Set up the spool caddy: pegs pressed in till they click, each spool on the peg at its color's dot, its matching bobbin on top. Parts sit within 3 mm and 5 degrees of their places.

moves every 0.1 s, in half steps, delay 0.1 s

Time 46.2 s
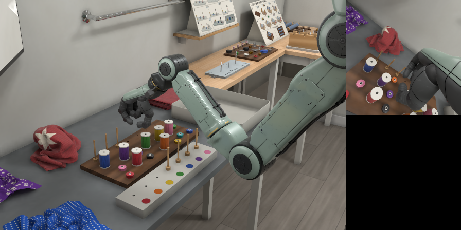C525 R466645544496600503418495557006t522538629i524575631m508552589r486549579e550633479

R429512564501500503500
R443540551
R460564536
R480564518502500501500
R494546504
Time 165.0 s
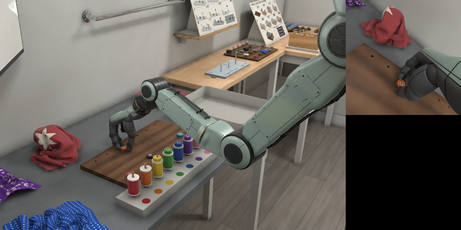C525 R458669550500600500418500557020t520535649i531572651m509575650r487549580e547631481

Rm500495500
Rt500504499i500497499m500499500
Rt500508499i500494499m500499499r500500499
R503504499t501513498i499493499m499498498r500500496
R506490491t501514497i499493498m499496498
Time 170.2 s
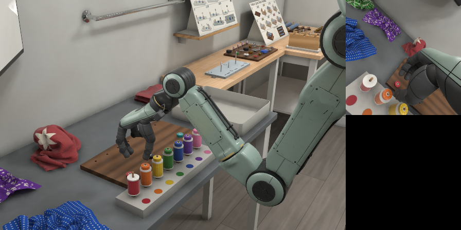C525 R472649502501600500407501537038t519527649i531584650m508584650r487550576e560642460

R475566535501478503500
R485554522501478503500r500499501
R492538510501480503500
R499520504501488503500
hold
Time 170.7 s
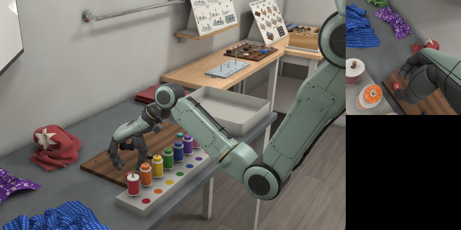C525 R467663509500600500402500518037t519528649i531584650m508584650r487548579e561642463

R501502498500500500500
hold
R500504500t500501500i500498500m500499500
R500516500t500505500i500494500m500496500
R500530500m500496500
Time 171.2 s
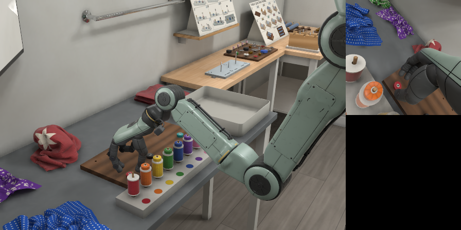C525 R467664509500600500402500517035t519529649i530582650m508583650r487548579e562642462

R500528500t500504500i500494500m500496500
R500516500t500504500i500494500m500496500
Rt500504500i500494500m500496500
Rt500504500i500494499m500496500
Rt500504500i500493499m500496500
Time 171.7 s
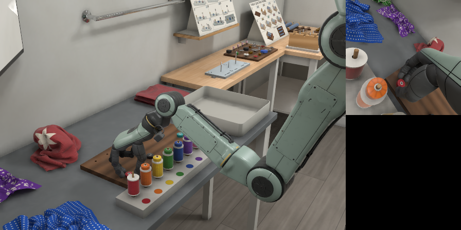C525 R467669509500600500402500517021t520536649i531574651m508576650r487548579e563643462

Rt500499500i500498499m500496500
R502506501m500495500
Rt500503499i499497499m500500499
Rt500507499i499495499m500499499r500500498
R503502499500502500500t501511498i499493499m500497499r500500496
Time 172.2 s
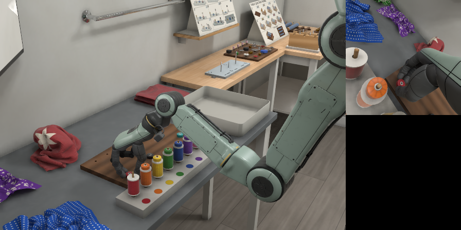C525 R467669509500600500402500517018t520536648i531572650m508574650r487548579e563643462

R503486499500510500500i499493498m500496498
R501462496500518500500t501511497i499493498r500500496
R503430488500522500500m500496498r500500497
R505410476500522500500r500500497
R511412455501522498500r500501497
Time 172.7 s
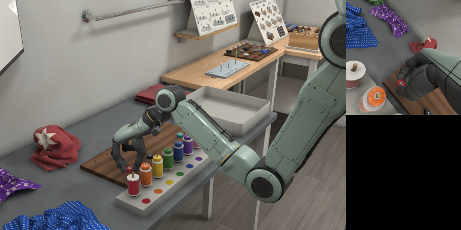C525 R468658507500600500405500531016t519537649i531571650m508573649r487548573e560642461

R517428436499522497500
R521452416498522499500r500501497
R523474408498522499500
R521490425501522498500r500501498
R514498448499522497500
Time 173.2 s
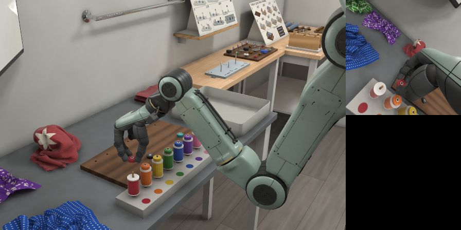C525 R472644489499600500413499549016t519537649i531571650m508573649r487550569e561643454

R507502472r500502498
hold
R501500498500500500500
hold
R500500500
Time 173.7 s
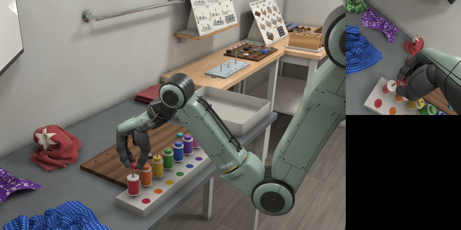C525 R474643482500600500418500558016t519537649i531571650m508573649r487552567e563644450

R500502500
R495504491
R492504482
R493506486
R498506495
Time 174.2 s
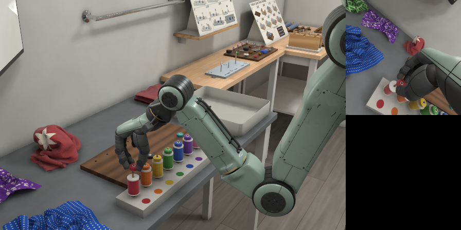C525 R473644479500600500418500557016t519537649i531571650m508573649r487552567e562644449

R500506500
R500508500
R500510500
R500510500
hold
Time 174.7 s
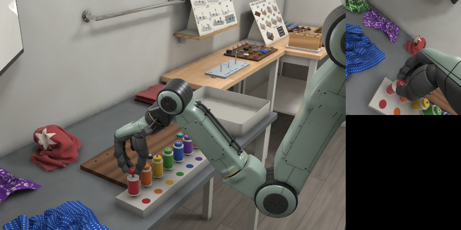C525 R473646479500600500418500557016t519537649i531571650m508573649r487552567e564645449

Rt503511497
hold
R500502500
hold
R500512500
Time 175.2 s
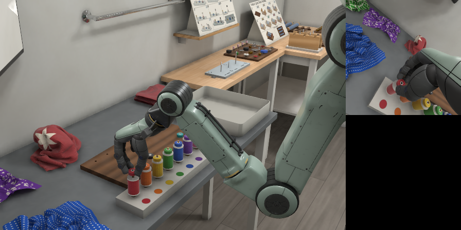C525 R473647479500600500418500557016t520538649i531571650m508573649r487552567e564645449

R500520500
R502516501
hold
hold
R500502500
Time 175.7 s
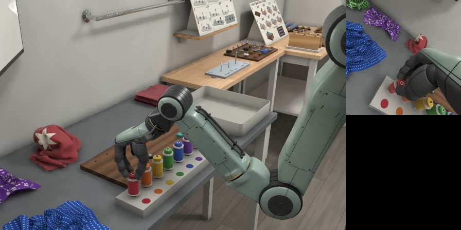C525 R473650479500600500418500557016t520537649i532572650m508573649r487552567e566645448

Rt501508498i499494498m500497499
Rt500503500i500498500m500499500
R500500500t500499500i500501500m500501500
hold
R500498500i500501500m500501500
Rt500499500i500501500m500501500
R500492500t500497500i500503500m500503500
R502466501t500493500i499508499m500507500r500499504
R507438505t500491500i499512499m500510500r500497507
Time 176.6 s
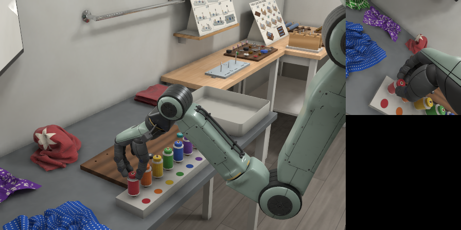C525 R473648479500600500418500557023t520534649i532575651m508577649r487552567e564645449

R527426519t500490500i499512500m500511501r500497508
R549422534t500493500i500509500m500508500r500498507
R568428544505500509500m500504500r500500505
R577440545511500515500r500500503
R565456537511500515500r500500502
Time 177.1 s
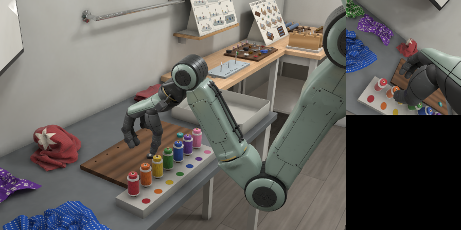C525 R483630486496600502418496557047t520523649i531589650m508589650r487548578e560643453

R544470524508500512500
R521488513
R505498504
hold
hold
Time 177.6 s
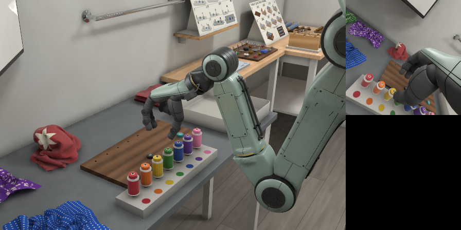C525 R492623492487599508419485557048t520522649i531590650m508589650r487548580e566645454

hold
hold
hold
hold
hold
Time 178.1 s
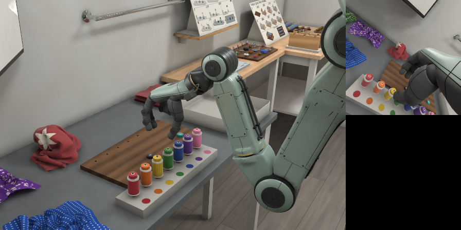C525 R492623492487599508419485557048t520522649i531590650m508589650r487548580e566645454

hold
hold
hold
hold
hold
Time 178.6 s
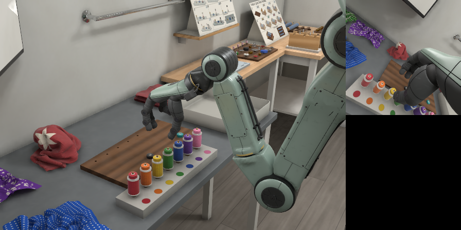C525 R492623492487599508419485557048t520522649i531590650m508589650r487548580e566645454

done
